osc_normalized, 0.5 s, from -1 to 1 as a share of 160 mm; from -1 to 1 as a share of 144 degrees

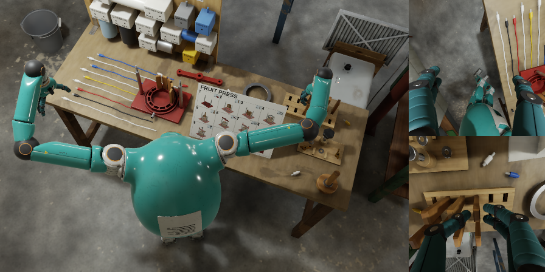R 296 -701 140, 0 0 -100, 49 87 0, 21, tips 0 -20 145, 12 19 146, -12 19 146. L 361 469 315, 1 0 -100, 64 -77 1, 126, tips 0 75 145, 12 -74 147, -12 -74 147. Base. Camera -593 0 1771, 43 -9 -90, -15 -99 3

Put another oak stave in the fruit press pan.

[0.000, -0.003, -0.013, 0.000, 0.000, -0.004, 0.79, 0.000, 0.031, 0.000, 0.000, -0.021, 0.001, 0.000, -0.026, 0.000, 0.000, 0.000, 0.000, 0.000, 0.000, 0.000, -1.00, 0.000, 0.000, 0.000, 0.000, 0.000, 0.000, 0.000, 0.000, 0.000, 0.000, 0.000, 0.000]
